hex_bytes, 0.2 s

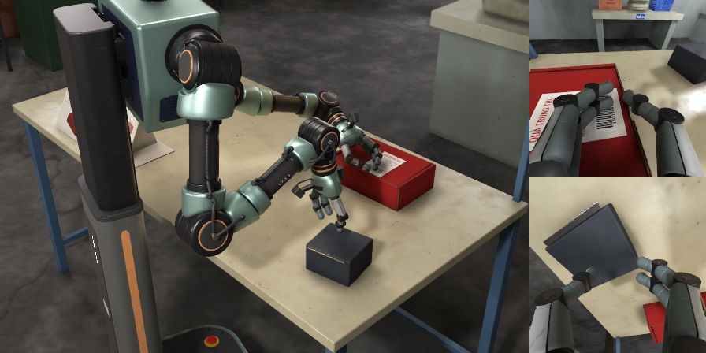R 135 931 1314, 15 99 8, -45 0 89, 50, tips 0 -34 146, 12 33 147, -12 33 147. L 264 952 1595, 49 37 -79, -85 1 -52, 11, tips 0 15 145, 12 -14 147, -12 -13 147. Base. Camera 1048, -1 52 85, 100 3 0

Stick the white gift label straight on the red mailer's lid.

8008008008008008009A98008008008008008008008008007C9802816800800800E738008008008008008008008097F4800800800
